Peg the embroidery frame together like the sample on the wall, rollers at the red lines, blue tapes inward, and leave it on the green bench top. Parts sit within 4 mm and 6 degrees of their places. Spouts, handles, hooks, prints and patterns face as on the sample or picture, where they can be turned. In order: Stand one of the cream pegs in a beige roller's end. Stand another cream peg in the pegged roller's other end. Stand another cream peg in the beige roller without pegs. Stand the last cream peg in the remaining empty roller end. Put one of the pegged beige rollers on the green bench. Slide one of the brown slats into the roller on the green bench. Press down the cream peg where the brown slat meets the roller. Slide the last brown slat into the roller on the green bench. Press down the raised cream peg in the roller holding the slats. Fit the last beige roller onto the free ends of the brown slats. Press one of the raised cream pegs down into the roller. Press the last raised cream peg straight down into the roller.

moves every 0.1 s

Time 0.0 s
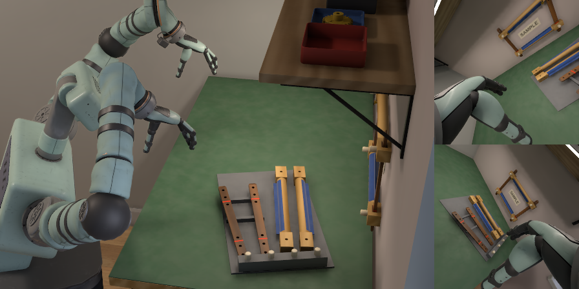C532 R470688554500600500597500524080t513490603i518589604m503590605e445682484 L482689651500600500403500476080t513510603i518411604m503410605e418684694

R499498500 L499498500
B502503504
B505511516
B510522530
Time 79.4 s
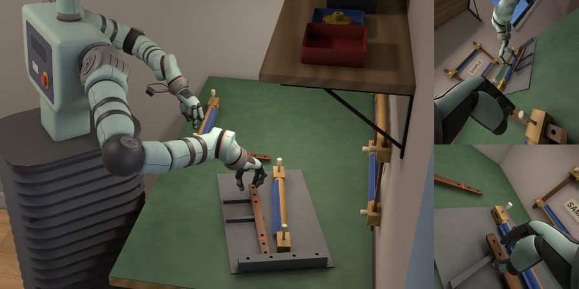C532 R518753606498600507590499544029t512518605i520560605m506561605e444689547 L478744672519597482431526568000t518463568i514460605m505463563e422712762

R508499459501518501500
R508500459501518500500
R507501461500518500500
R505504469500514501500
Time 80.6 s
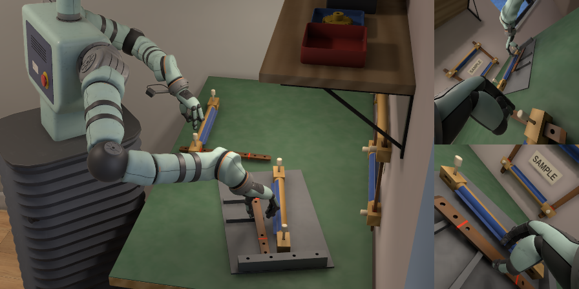C532 R524757582499600509600500509029t512518605i520560605m506561605e436692546 L478745672519597482431526568000t518463568i514460605m505463563e422713762

L499509501
L499512501
L499513500
L499513500
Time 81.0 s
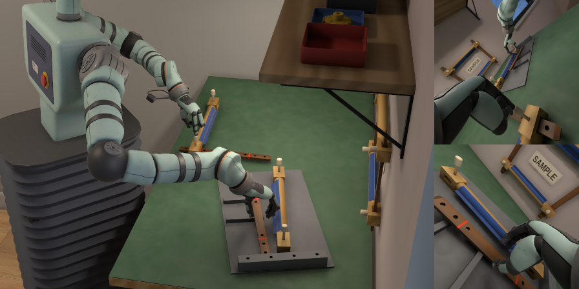C532 R524757582499600509600500509029t512518605i520560605m506561605e436692546 L478750672519596481431526568000t518463568i514458605m505463563e420715761

L498515501
L498515501
L499511500
Li501504499
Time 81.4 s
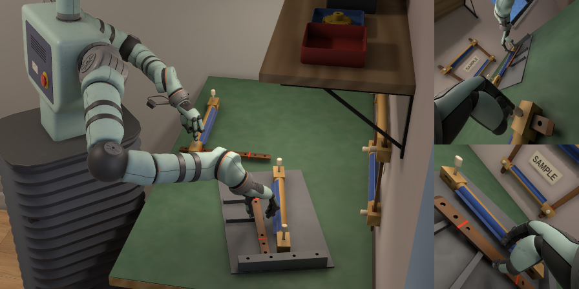C532 R524757582499600509600500509029t512518605i520560605m506561605e437692546 L478754672519596481431527568000t518463568i514459605m505463563e419718761

hold
hold
L499505500
L499509500i500502499
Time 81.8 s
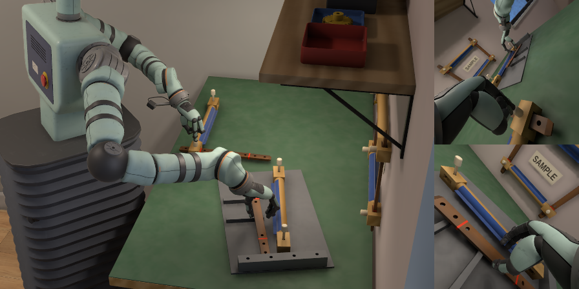C532 R524757582499600509600500509029t512518605i520560605m506561605e437692546 L478755671519596481431527568000t518463568i515460604m505463563e419718760

L499510500
L499511500i500501500
Li500502499
hold
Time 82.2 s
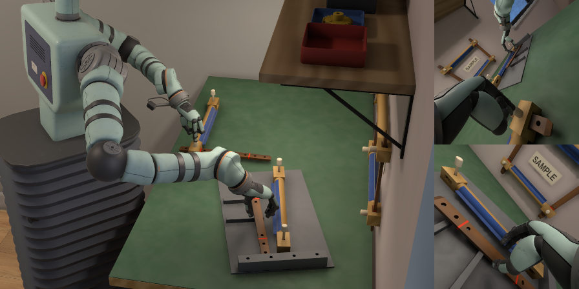C532 R523757582499600509600500509029t512518605i520560605m506561605e437692546 L478755671520596481432527568000t518463568i515461604m505463563e418719760

Li500501500
L499510501
L499502502i500501500
L498497502
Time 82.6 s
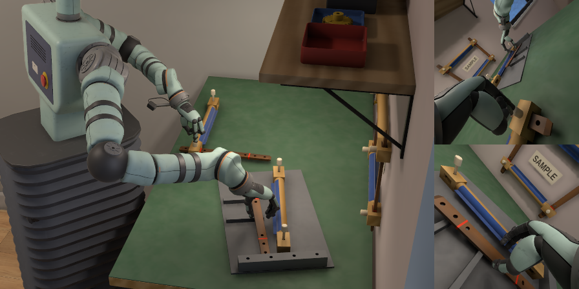C532 R524757582499600509600500509029t512518605i520560605m506561605e437692546 L478755671519596482431526568000t518463568i515460604m505463563e419719760

L498497502
L498498501
hold
hold
R499502500 L499494501
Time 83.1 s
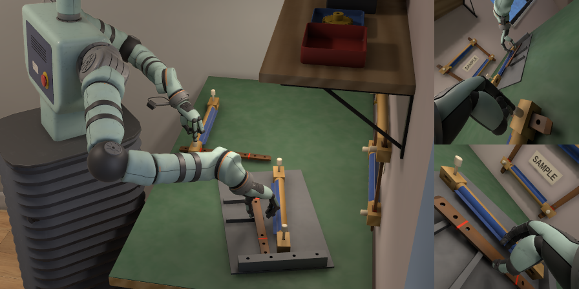C532 R524757582499600509600500509029t512518605i520560605m506561605e436692546 L478755672519597482431526568000t518463568i515461604m505463563e418718760

R499506500 L499490503500499500500
R498509500 L501488513500496500500i500499500
R498511501t500504500i500497500m500497500 L503487524500492500500
R499508501t500509500i500492500m500492500 L505491537500488500500
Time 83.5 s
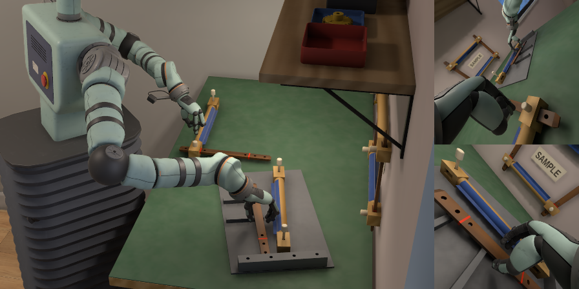C532 R524761582499600509600500509028t512519605i520560605m506560605e437695547 L479750677520597483427526563000t518463568i515462604m505463563e417717764

R498504500t500503500i500497500m500498500 L507496547500484500500
Rt501509498i499496499m499496499 L508499551500483500500i500499500
Rt501504499 L508501550500483500500
R499499500t501512497i499493498m499493498 L507505543501485500500i500499500
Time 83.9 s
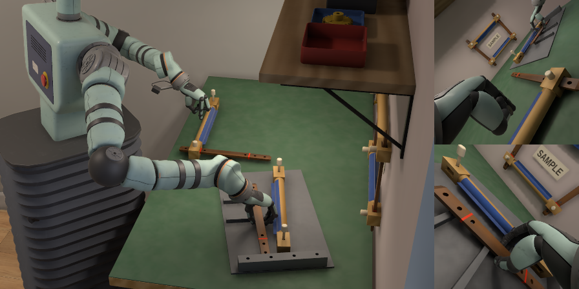C532 R523763582499600509600500509019t513524604i520556605m505556605e436696547 L483750699523597488413526543000t518464568i515463604m505463563e407718773

Rt502518494i499489497m500490497 L505510535501488500500i499497501
R499496500t502521492i499488497m500490496 L503513522500493499500
R499494501i499489497 L500513510500497499500i499496501
R499495501 L499507503i500499500
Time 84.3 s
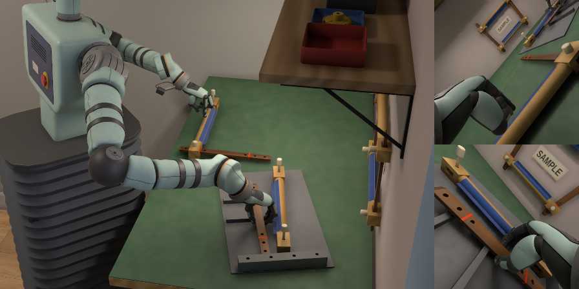C532 R524762582499600509600500509017t513525604i520555605m505555605e436696547 L484756710525597491409526532000t518463568i515461604m505463563e401720775

L499502500i500499500
Rt501520493
hold
R499496500
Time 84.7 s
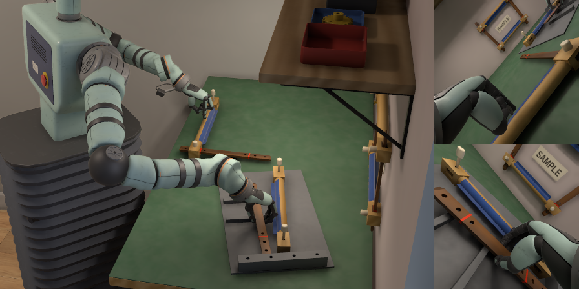C532 R524762582499600509600500509017t512525604i520554605m505555605e437696547 L484756710525597491409526532000t518464568i515462604m505463563e401721774

R499487500
R498477501
R499469501
R499464501
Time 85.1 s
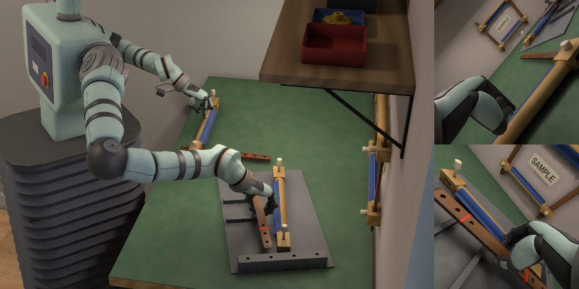C532 R524753582499600509600500509017t512525604i520554605m505555605e436690545 L484756710525597491409526532000t518464568i515462604m505463563e401721774

R499464503
R500467509500498500500
R501476522500495499500
R502486535500492499500
